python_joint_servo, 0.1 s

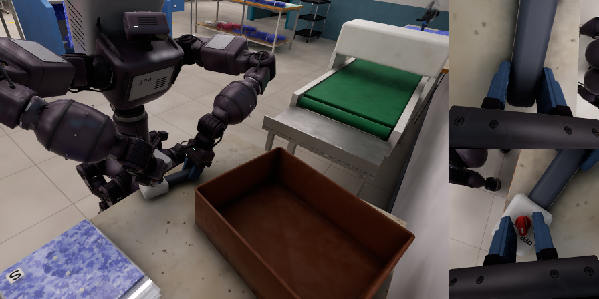R joints -50 130 59 112 -43 55 -91, 549 -259 68, -24 46 -86, 89 46 0, 24. L joints 118 34 -95 99 101 -47 158, 580 -133 27, -11 -39 -91, -96 29 -1, 36. Torso joints 132. Camera 1052 -614 625, -47 66 -59, 77 63 9
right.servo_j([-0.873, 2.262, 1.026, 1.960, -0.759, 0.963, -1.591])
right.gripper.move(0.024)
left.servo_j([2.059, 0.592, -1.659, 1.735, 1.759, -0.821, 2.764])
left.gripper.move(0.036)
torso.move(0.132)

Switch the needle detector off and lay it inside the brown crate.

right.servo_j([-0.860, 2.255, 1.028, 1.964, -0.758, 0.975, -1.584])
right.gripper.move(0.036)
left.servo_j([2.060, 0.591, -1.660, 1.735, 1.755, -0.820, 2.766])
left.gripper.move(0.000)
